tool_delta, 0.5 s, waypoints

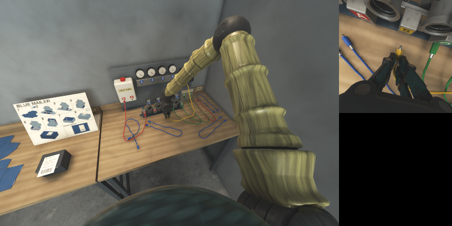R -23 700 706, -3 99 12, 95 -1 32, 13. Base. Head -17 44. Camera 760, 0 69 72, 100 0 0

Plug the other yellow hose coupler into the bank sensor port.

R527498504501499499488 B500500500 E500500
